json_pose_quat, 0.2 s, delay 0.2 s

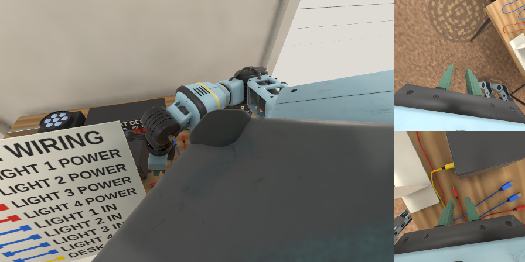R 387 -212 99, 20 13 -97, 59 -80 1, 27. L 288 570 332, 35 0 -94, -1 -100 0, 30. Base. Head -58 48. Camera 139 -67 566, 36 -57 -74, -85 -53 0
{"right": {"position": [0.387, -0.212, 0.099], "rotation": [0.030, -0.943, -0.311, -0.114], "gripper": 0.027}, "left": {"position": [0.288, 0.570, 0.332], "rotation": [0.001, -0.984, 0.004, -0.175], "gripper": 0.030}, "base": [0.000, 0.000, 0.000], "head": [-1.011, 0.838]}

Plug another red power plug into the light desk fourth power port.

{"right": {"position": [0.383, -0.206, 0.076], "rotation": [0.040, -0.919, -0.372, -0.123]}, "left": {"position": [0.288, 0.570, 0.331]}}
